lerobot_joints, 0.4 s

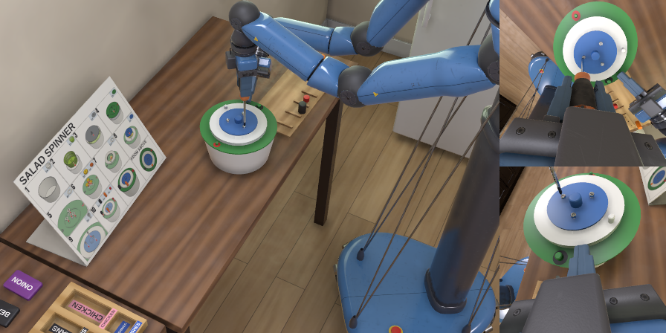R joints 27 20 68 55 -96 -97, 559 -257 132, 27 78 -57, 95 -32 1, 0. L joints -35 49 63 0 -111 43, 576 -132 283, 0 0 -100, 14 -99 0, 33. Torso joints 832. Base. Camera 651 1219 1458, -5 -67 -74, -100 6 0
{"right_j1.pos": 27.1, "right_j2.pos": 19.6, "right_j3.pos": 68.5, "right_j4.pos": 54.9, "right_j5.pos": -95.7, "right_j6.pos": -96.8, "right_grip.pos": 0, "left_j1.pos": -35.0, "left_j2.pos": 48.7, "left_j3.pos": 62.8, "left_j4.pos": -0.1, "left_j5.pos": -111.3, "left_j6.pos": 43.3, "left_grip.pos": 35, "t1.pos": 831.7, "forward.pos": 0.0, "left.pos": 0.0, "turn_left.pos": 0.0}

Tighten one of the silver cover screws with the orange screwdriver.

{"right_j1.pos": 26.9, "right_j2.pos": 19.7, "right_j3.pos": 67.7, "right_j4.pos": 54.3, "right_j5.pos": -95.3, "right_j6.pos": -97.0, "right_grip.pos": 0, "left_j1.pos": -35.1, "left_j2.pos": 49.1, "left_j3.pos": 61.9, "left_j4.pos": -0.3, "left_j5.pos": -111.1, "left_j6.pos": 96.7, "left_grip.pos": 0, "t1.pos": 831.4, "forward.pos": -0.1, "left.pos": 0.1, "turn_left.pos": 0.0}
